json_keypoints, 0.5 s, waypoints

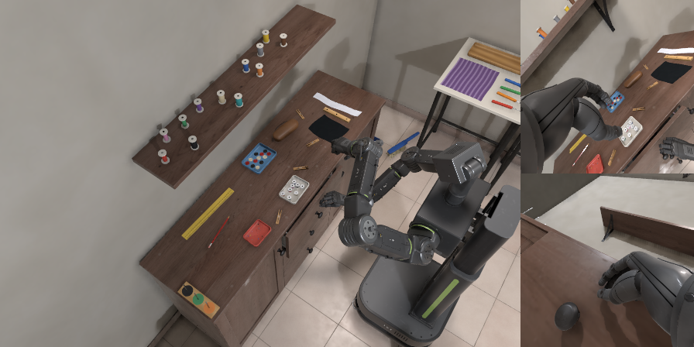R 519 69 145, 71 55 -44, 34 27 90, 3, tips 12 31 105, 20 47 105, 5 46 105, -9 34 56, -18 33 50. L 473 52 571, 17 -5 -98, -95 24 -17, 40, tips 12 -13 105, 20 -66 106, 5 -66 105, -8 -34 55, -18 -33 50. Base. Camera 69 959 1903, 38 -41 -83, -80 -60 -7
{"right": {"points": [434.6, 2.4, 198.1, 515.4, 65.7, 134.9, 523.4, 72.1, 155.8], "thumb": [12.3, 31.0, 104.9], "index": [19.6, 47.4, 105.2], "middle": [5.0, 46.2, 105.0], "ring": [-8.5, 33.9, 55.7], "little": [-17.6, 32.6, 50.2]}, "left": {"points": [452.9, 57.3, 689.6, 444.1, 59.0, 566.2, 501.8, 44.3, 576.7], "thumb": [12.1, -12.7, 104.8], "index": [19.6, -65.8, 105.6], "middle": [5.3, -65.7, 105.2], "ring": [-8.3, -34.1, 55.2], "little": [-17.9, -33.0, 50.4]}, "base": [0.0, 0.0, 0.000]}

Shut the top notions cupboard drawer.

{"right": {"points": [476.3, 2.9, 199.7, 556.3, 64.9, 133.5, 566.4, 72.9, 159.8], "thumb": [12.7, 31.3, 104.3], "index": [20.4, 47.8, 105.9], "middle": [6.1, 58.7, 109.1], "ring": [-8.8, 33.8, 55.7], "little": [-17.3, 32.6, 50.2]}, "left": {"points": [453.4, 57.6, 689.5, 444.4, 59.3, 566.0, 502.3, 44.5, 576.6], "thumb": [12.2, -12.5, 104.8], "index": [19.5, -65.9, 105.6], "middle": [5.2, -65.8, 105.2], "ring": [-8.3, -34.1, 55.3], "little": [-17.7, -32.9, 49.6]}, "base": [-0.1, 0.1, 0.000]}
